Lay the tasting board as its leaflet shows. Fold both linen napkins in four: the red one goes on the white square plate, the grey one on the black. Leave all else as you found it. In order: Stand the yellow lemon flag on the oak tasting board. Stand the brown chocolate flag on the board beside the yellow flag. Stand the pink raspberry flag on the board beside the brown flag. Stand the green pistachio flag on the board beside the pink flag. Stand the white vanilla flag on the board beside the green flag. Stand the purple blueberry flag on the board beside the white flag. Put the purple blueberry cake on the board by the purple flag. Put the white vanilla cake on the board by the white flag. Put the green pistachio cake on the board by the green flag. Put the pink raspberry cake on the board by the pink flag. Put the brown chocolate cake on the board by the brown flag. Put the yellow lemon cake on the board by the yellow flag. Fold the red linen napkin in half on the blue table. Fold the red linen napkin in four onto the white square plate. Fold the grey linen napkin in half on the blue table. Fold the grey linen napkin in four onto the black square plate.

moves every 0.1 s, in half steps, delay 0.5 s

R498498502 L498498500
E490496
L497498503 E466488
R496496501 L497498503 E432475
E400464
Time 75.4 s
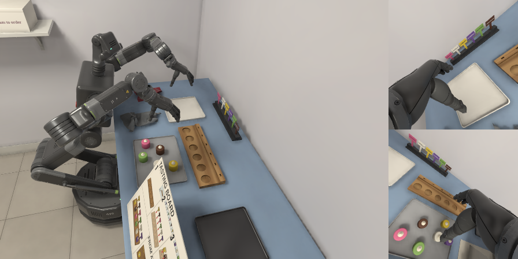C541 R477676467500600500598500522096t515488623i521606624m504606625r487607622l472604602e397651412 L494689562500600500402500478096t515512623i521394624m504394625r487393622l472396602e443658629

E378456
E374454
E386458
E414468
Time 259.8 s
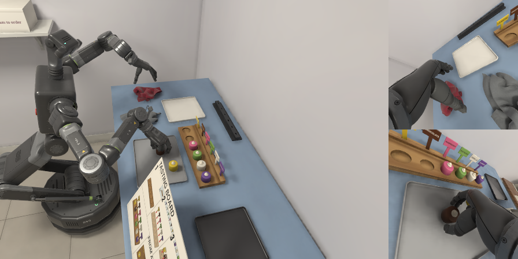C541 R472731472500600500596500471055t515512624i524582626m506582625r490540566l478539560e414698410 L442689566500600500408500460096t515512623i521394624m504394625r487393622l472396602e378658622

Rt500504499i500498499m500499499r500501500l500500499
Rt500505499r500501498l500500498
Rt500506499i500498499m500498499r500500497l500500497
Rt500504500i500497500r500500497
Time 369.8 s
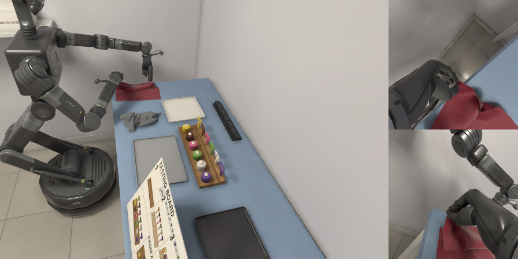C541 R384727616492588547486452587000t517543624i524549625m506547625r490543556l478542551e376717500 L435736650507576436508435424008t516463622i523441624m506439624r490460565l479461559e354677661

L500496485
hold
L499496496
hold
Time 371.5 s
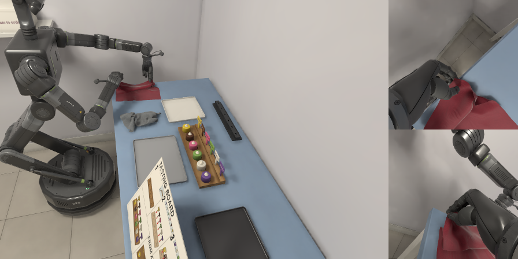C541 R384727616492588547486452587000t517543624i524549625m506547625r490543556l478542551e376717500 L436735645507576436508435424009t515464624i524440625m506441625r490460566l479461560e355676661

Lm500506500
L498496499m500507499
Lt501489497i499506499m499507497l500500499
Lt502475490i498513496m498513492r500500498l500500498
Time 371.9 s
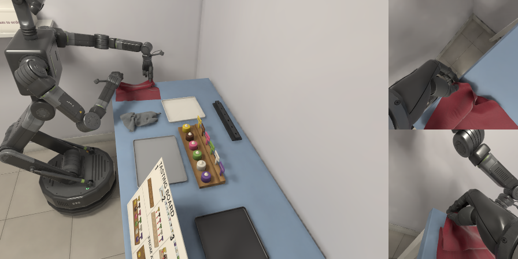C541 R384727616492588547486452587000t517543624i524549625m506547625r490543556l478542551e376717500 L436734645507576436508435424000t515459625i524443626m506446625r490460566l479461560e355676661

Lt504463482i496518493m497519488r500500497l501500497
Lt504462480i496518492m498519488r500500497
Lr500500497l501499497
Lm498518489r500500497
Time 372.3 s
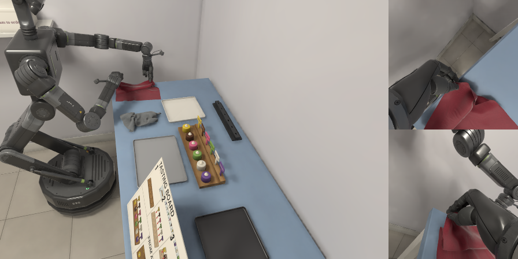C541 R384727616492588547486452587000t517543624i524549625m506547625r490543556l478542551e376717500 L436734645507576436508435424000t515458626i524442625m507448627r490460566l479461560e355676661

Lr500500497l500500498
Lr500500497l500500498
Ll500500498
Lr500499498l500499498
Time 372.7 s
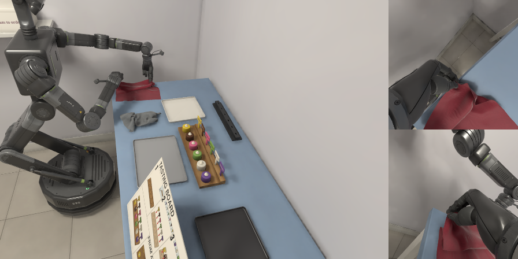C541 R384727616492588547486452587000t517543624i524549625m506547625r490543556l478542551e376717500 L436734645507576436508435424000t516453625i524445625m506450626r490460563l479461557e355676661

Lr500499498l500499498
hold
R499490498 L499488496502502499500r499499499l500499499
R495478495502502501500 L498474493507504498500
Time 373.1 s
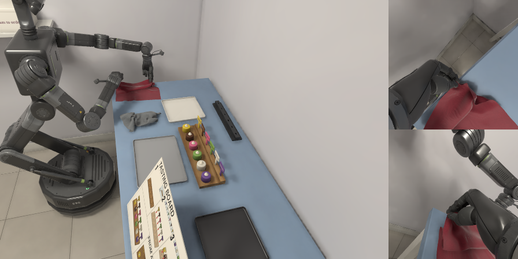C541 R384727616492588547486452587000t517543624i524549625m506547625r490543556l478542551e376717500 L436734645507576436508435424000t516452624i526446625m506450626r490460559l479460554e355676661

R493464494504502501500 L497458489513508497500r500498499
R492456492506500502500 L498448483515510498500
R492450490508500500500 L501440480518512497500
R491446487508502500500 L502436476519514497500
R491444487508502502500 L504432472521514498500i494515493
R492442483508502502500 L505428466524516496500
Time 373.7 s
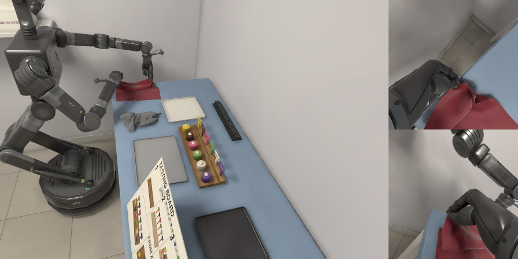C541 R384725616492588548487452587000t517543624i524549625m506547625r490543556l478542551e376717500 L436732645507578437507437423000t516452624i526446625m506450626r490458557l478458551e355675661

R491440479508502502500 L507426460524516496500
R492438475e508494494 L509424453524516496500i497517492e527454478
R494438469504502499500 L510422447524516496500
R495438464 L511424445526518495500
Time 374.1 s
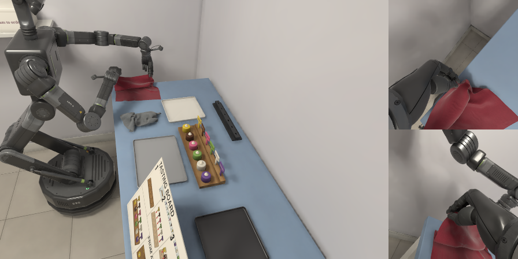C541 R382716614492585552488448584000t517543624i524549625m506547625r490543556l478542551e377717499 L436721642504585447499447415000t516452624i526447625m506450626r490457556l478458551e356670662

R497438460502502501500 L512428441526518497500i492513494
R498440456502502501500 L513428437526518497500
R498442454504502501500 L511432437524516496500e528446452
R499444450 L509434436524516494500i494515493e524434451
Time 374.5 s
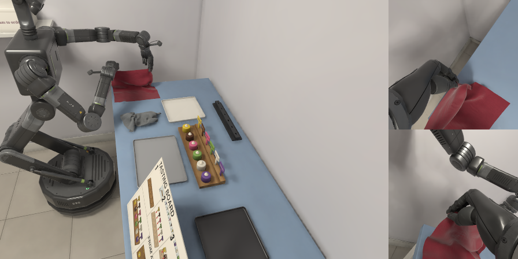C541 R381704611492583556490444582000t517543624i524549625m506547625r490543556l478542551e379715497 L438707635501592461488462408000t516452624i525446625m506451625r490457556l478458551e361662659

R499444450502502501500 L507436438522516496500e518422449
R499448450502502501500 L504442441522516496500e514426448
R499450452502502501500 L502446447520514495500e508434448
R499452452502502501500 L502450449518512497500
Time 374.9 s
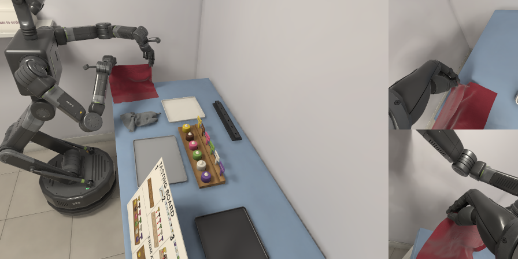C541 R380691603493582557491442581000t517543624i524549625m506547625r490543556l478542551e382712494 L441692624500598478475479405000t517451624i526448625m506452625r490457556l478458551e367653650

R498454456 L501454452515512498500
R497456458 L500458456513510497500e502458455
R498460462 L500462463511508497500e499458458
R497462466 L499462466
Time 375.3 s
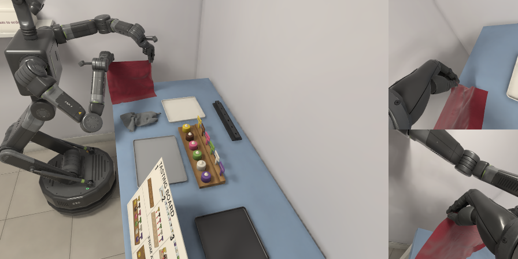C541 R381680593494580559493441580000t517543624i524549625m506547625r490543556l478542551e385708487 L442680612502600495464496407000t516451624i524447625m506453625r490457556l478458551e371638640

R496468470 L500466469
R497470474 L499470475
R497478482 L498480483
L500490494
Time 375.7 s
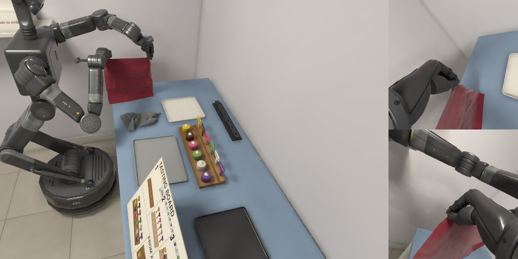C541 R381671583495580560494440580000t517543624i524549625m506547625r490543556l478542551e388703481 L443671602504600506457507410000t516451624i524447625m506453624r490457556l478458551e372629631

R496498499
L499498504
hold
hold
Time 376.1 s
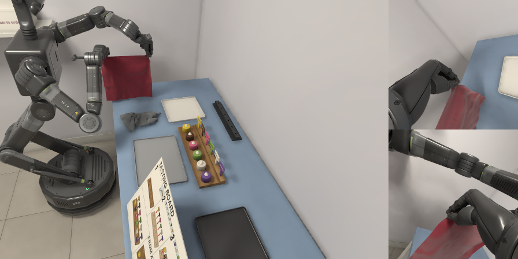C541 R381665576495580560494440580000t517543624i524549625m506547625r490543556l478542551e390698477 L443664595505599509455510411000t516451624i524447625m506453624r490457556l478458551e372624624

hold
R497498503
hold
hold
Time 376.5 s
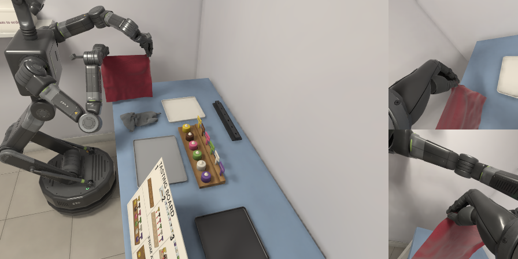C541 R381663575495580560494440580000t517543624i524549625m506547625r490543556l478542551e390698476 L443663594505599509455510411000t516451624i524447625m506453624r490457556l478458551e372624622

hold
hold
hold
hold
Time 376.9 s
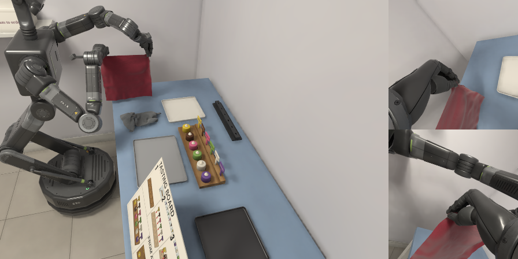C541 R381663575494580560494440580000t517543624i524549625m506547625r490543556l478542551e390697476 L443662594505599509455510411000t516451624i524447625m506453624r490457556l478458551e372624622

hold
hold
hold
R496510507 L497512510
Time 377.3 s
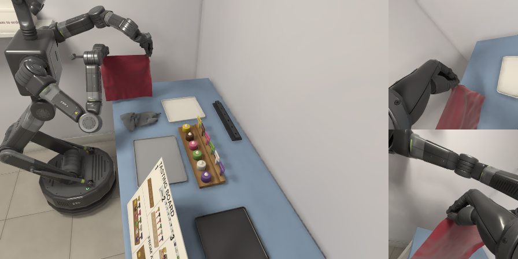C541 R381663575494580560494440580000t517543624i524549625m506547625r490543556l478542551e390697476 L443662594505599509455510411000t516451624i524447625m506453624r490457556l478458551e372624622

R494522513 L496524515
R491532518 L497534520498496499500
R490536522 L494536521500494500500
R489540524e476534512 L493542525500492500500
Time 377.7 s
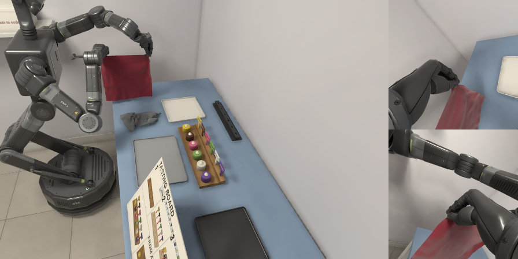C541 R381663575494580560494440580000t517543624i524549625m506547625r490543556l478542551e390697476 L443662594505599509455510411000t516451624i524447625m506453624r490457556l478458551e372624622

R489544526 L492542529500494500500
R488546530 L491544533501494498500
R486546536 L488546536501492498500e498520529
R485546539 L487548540500492500500e495520532
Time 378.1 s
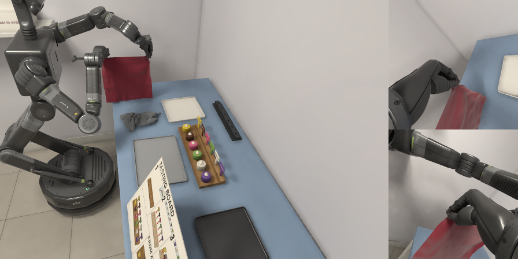C541 R381667577495580560494440580000t517543624i524549625m506547625r490543556l478542551e389700477 L442666596505599509456510411000t516451624i524447625m506453624r490457556l478458551e373626625

R485546539 L489548541500492500500e495524532
R485548541 L488548542502492501500e495526532
R484546543 L486546544500492500500e493524531
R482544543498496499500 L486546544500492500500e491520533
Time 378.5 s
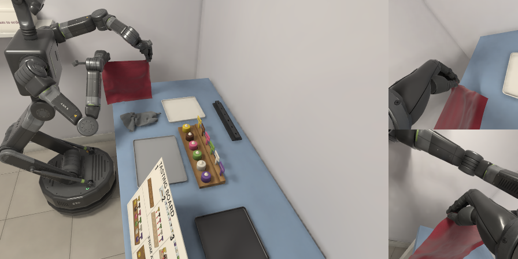C541 R379676582494580560494440580000t517543624i524549625m506547625r490543556l478542551e384706479 L441675601505599510460511409000t516451624i524447625m506453624r490457556l478458551e373630629

R482546543498494499500 L486546544501492498500e491524533
R485544541498494499500 L486544542501494498500e492524531
R485542541498494499500 L488544542502492501500
R486540538496494499500 L489540541502492501500
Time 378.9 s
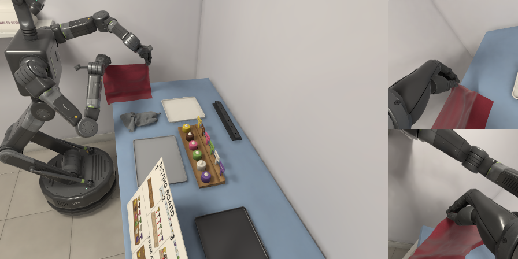C541 R377685589494580560494440580000t517543624i524549625m506547625r490543556l478542551e380712483 L439685608504599511465512407000t516451624i524447625m506453624r490457556l478458551e372634635

R486540536496494499500 L488540536501492498500
R487536534499494498500 L489536534501492498500
R485532531498494499500 L490534530500492500500
R489528526498496499500 L493528527500492500500
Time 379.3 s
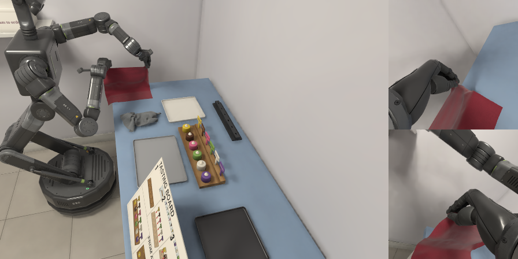C541 R374694598492581559491441580000t517543624i524549625m506547625r490543556l478542551e377716489 L436694617504599512469513406000t516451624i524447625m506453624r490457556l478458551e370638642

R490522522498496499500 L494522521501492498500
R492514512 L494514513
hold
hold
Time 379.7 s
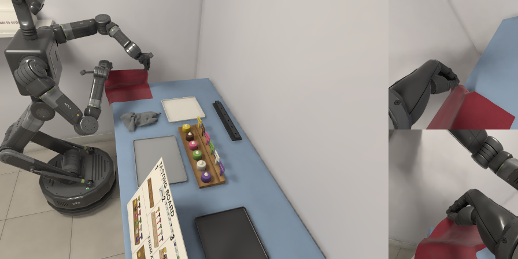C541 R372702605490582556487443581000t517543624i524549625m506547625r490543556l478542551e375718493 L434702624504599514474514404000t516451624i524447625m506453625r490457556l478458551e369643646

hold
hold
hold
hold
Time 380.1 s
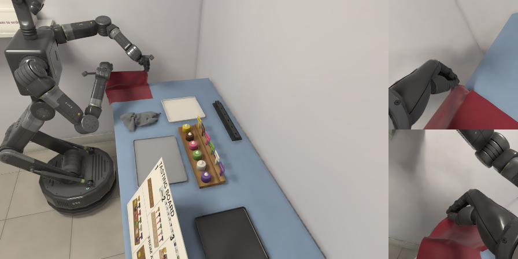C541 R371707610489583555485444581000t517543624i524549625m506547625r490543556l478542551e375718497 L433707628503599514479515403000t516451624i524447625m506453625r490457556l478458551e368646648

R498508493 L502506492502498501500
R500516484498498499500 L504516485504498499500
R502522476 L505524474507498498500
R504526472498498499500 L506526471507498498500
R502530469498496499500 L507530469504498499500e519516462
R503532466497496497500 L509532467504498499500
R506532464496496499500 L509532465507498498500
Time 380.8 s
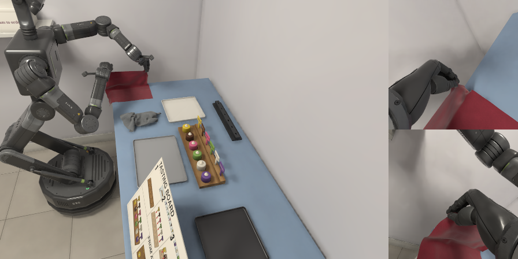C541 R371708609489583555485444581000t517543624i524549625m506547625r490543556l478542551e374718496 L433707628503599515479515403000t516451624i524447625m506453625r490457556l478458551e368646648

R506534462496496499500 L509534461507498498500
R506534462496496499500 L511534461505498497500
R507534460496496499500 L511534461505498497500
R509534461496498499500 L511532459507498498500
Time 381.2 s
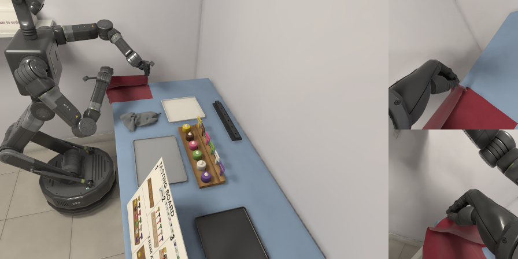C541 R372713604488584554484445582000t517543624i524549625m506547625r490543556l478542551e373718489 L434712623504598519480520404000t516452624i524447625m506453625r490457556l478458551e372649641

R509532461496498499500 L511530459507498498500
R506530462496498499500 L511530461505498497500e506544448
R508528463496498499500 L512528464505498497500e502550449
R507526467496498499500 L511526468506498500500e498548448
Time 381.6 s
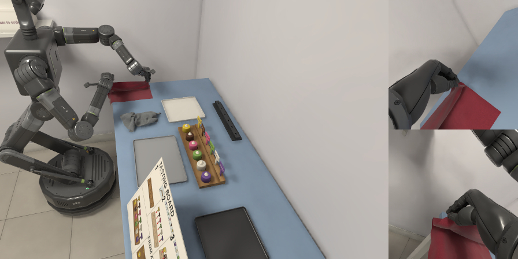C541 R374720596488585551481447583000t517543624i524549625m506547625r490543556l478542551e372717481 L436719615504597523481524405000t516452624i524447625m506453625r490457556l478458551e375654632

R507524469496498499500 L510522470507498498500e496542447
R503520474496498499500 L509520475505498497500e497536451
R502516478 L508516479505498497500e494528455
R499510487 L503510490
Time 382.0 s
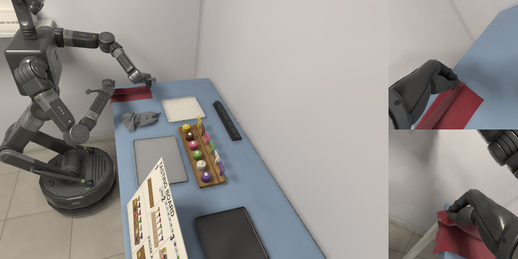C541 R377726588488586549480449584000t517543624i524549625m506547625r490543556l478542551e370716473 L439726607505596528482528406000t516452624i524447625m506453625r490457556l478458551e377661620

L501504498
hold
hold
L499498504
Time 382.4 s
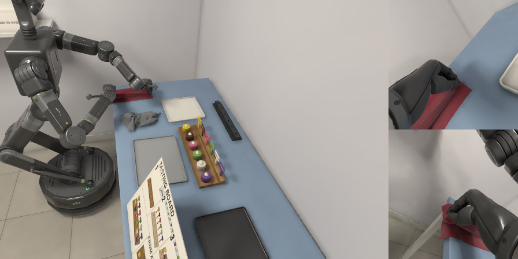C541 R379731581488587547478451585000t517543624i524549625m506547625r490543556l478542551e368714467 L441731600505595532484532407000t516452624i524447625m506453625r490457556l478458551e377670610

hold
hold
R497502497500498500500 L501500502502498499500
R498504491502498501500 L502500499504498499500
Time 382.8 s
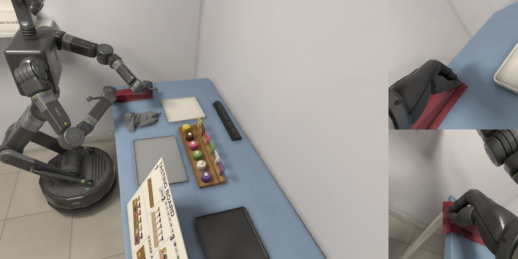C541 R380732579488587547478451585000t517543624i524549625m506547625r490543556l478542551e368714466 L442732598506594533484534407000t516452624i524447625m506453625r490457556l478458551e376672606

R499504487506498502500 L502502494504498499500e494516476
R502504486508498502500 L502502494505498497500e494518476
R500506484508496502500 L503504497505498497500e493518471
R500506484508496502500 L505504495507498498500e491514464
R499504487506496502500 L504504495
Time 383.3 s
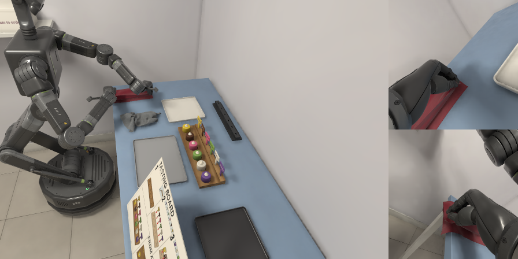C541 R380733579487587547478451584000t517543624i524549625m506547625r490543556l478542551e368714466 L442732598506594534485535407000t516452624i524447625m506453625r490457556l478458551e376672606

R499504489506496502500 L501504496504498499500
hold
hold
hold
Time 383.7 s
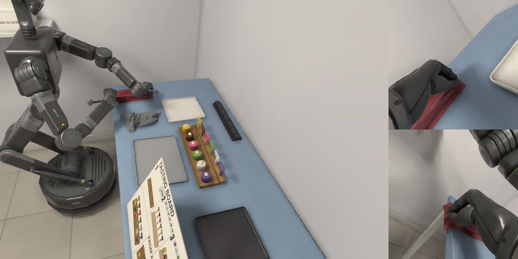C541 R381733576485584552477446581000t517543624i524549625m506547625r490543556l478542551e366714463 L443733596506593537486538409000t516452624i524447625m506453625r490457556l478458551e375675600

hold
hold
hold
R494498500t503533482m498484490 L499496504t504466482
